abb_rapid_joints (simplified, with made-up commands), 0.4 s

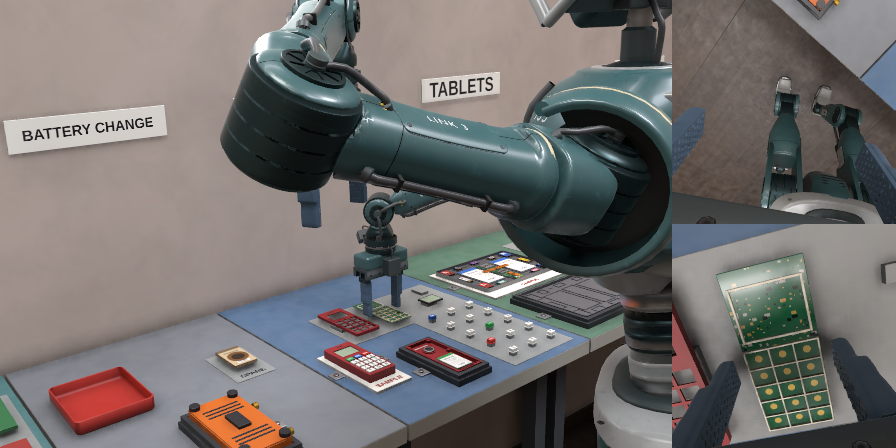R joints 67 47 -90 64 -96 68 -136, 529 -376 844, 0 0 -100, -44 -90 -1, 67. L joints 117 55 -86 123 118 -103 72, 327 202 1211, -1 0 -100, 0 -100 1, 110. Torso joints 477. Base. Camera -45 920 1401, 45 -86 -26, -89 -45 -4
T_ROB_R: MoveAbsJ [67.3,47.1,-90.0,63.6,-96.5,68.1,-136.1], v10, fine, tool0;
T_ROB_R: g_MoveTo 67.3;
T_ROB_L: MoveAbsJ [117.2,55.4,-85.9,123.2,118.5,-102.9,71.7], v10, fine, tool0;
T_ROB_L: g_MoveTo 110.0;
Set_torso [477.5];
Set_base [0.0,0.0,0.0];

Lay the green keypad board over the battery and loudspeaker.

T_ROB_R: MoveAbsJ [68.3,46.9,-92.4,63.2,-95.2,67.1,-136.1], v30, fine, tool0;
T_ROB_R: g_MoveTo 49.3;
Set_base [0.0,0.2,0.0];
